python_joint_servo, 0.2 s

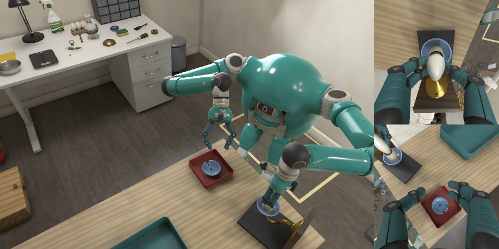R joints 97 55 -34 125 71 -96 140, 507 -58 232, 51 34 -79, 54 -84 0, 45, tips 0 -32 145, 12 31 147, -12 31 147. L joints 118 65 -69 89 -80 101 -140, 555 199 184, 0 1 -100, -98 21 0, 23, tips 0 21 145, 12 -23 147, -12 -16 145. Torso joints 374. Base. Camera 1078 207 968, -57 -41 -71, -59 80 1
right.servo_j([1.698, 0.965, -0.598, 2.185, 1.240, -1.673, 2.439])
right.gripper.move(0.045)
right.move_thumb(0.000, -0.032, 0.145)
right.move_index(0.012, 0.031, 0.147)
right.move_middle(-0.012, 0.031, 0.147)
left.servo_j([2.052, 1.134, -1.203, 1.559, -1.389, 1.754, -2.436])
left.gripper.move(0.023)
left.move_thumb(0.000, 0.021, 0.145)
left.move_index(0.012, -0.023, 0.147)
left.move_middle(-0.012, -0.016, 0.145)
torso.move(0.374)
base.move(0.000, 0.000, 0.000)

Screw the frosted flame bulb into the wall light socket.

right.servo_j([1.695, 0.968, -0.596, 2.187, 1.241, -1.672, 2.438])
right.move_thumb(0.000, -0.031, 0.145)
left.servo_j([2.057, 1.126, -1.201, 1.558, -1.384, 1.755, -2.432])
left.gripper.move(0.010)
left.move_thumb(0.000, 0.020, 0.145)
left.move_index(0.012, -0.022, 0.147)
left.move_middle(-0.012, -0.015, 0.145)
